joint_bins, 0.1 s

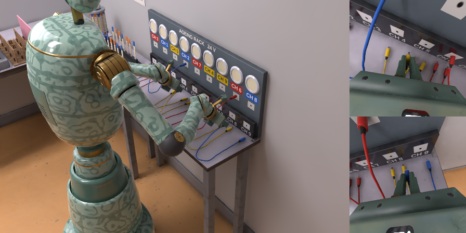R joints 18 52 -34 110 39 -67 65, 500 -327 72, 64 -1 -77, -2 -100 0, 11. L joints 41 8 -66 91 29 -106 109, 512 30 67, 63 13 -76, 19 -98 0, 11. Torso joints 343. Base. Camera -422 -1339 1149, 44 67 -60, 81 -58 -5

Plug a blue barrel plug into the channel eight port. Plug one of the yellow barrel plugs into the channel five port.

134 120 125 121 127 126 126 0 132 126 124 123 128 136 122 0 128 128 128 128
